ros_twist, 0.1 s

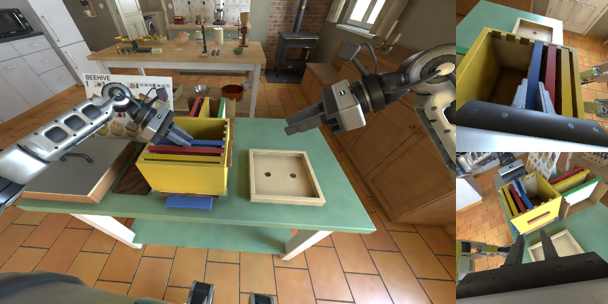R 435 -90 300, 13 75 -64, 99 -17 0, 32. L 458 197 187, 8 -73 -68, -100 -9 -2, 19. Base. Head 9 46. Camera 120 13 514, 69 11 -72, 16 -99 0

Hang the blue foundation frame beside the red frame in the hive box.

right_twist: {linear: {x: 0.000, y: 0.000, z: 0.000}, angular: {x: 0.00, y: 0.00, z: 0.00}}
right_gripper: {position: 0.032}
left_twist: {linear: {x: 0.000, y: 0.000, z: 0.000}, angular: {x: 0.00, y: 0.00, z: 0.00}}
left_gripper: {position: 0.000}
cmd_vel: {linear: {x: 0.000, y: 0.000}, angular: {z: 0.00}}
head: {pan: 0.00, tilt: 0.00}
